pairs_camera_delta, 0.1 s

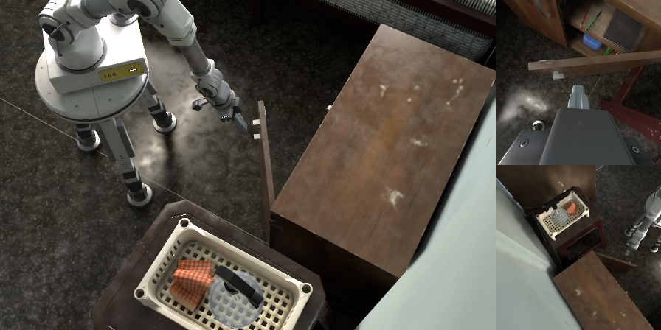R -15 -117 1691, 36 43 83, -10 90 -42, 0. Camera 1987, -3 -43 -90

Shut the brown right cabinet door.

position x=+16 y=+10 z=+35 rotation rx=+0.0 ry=+0.0 rz=-0.4
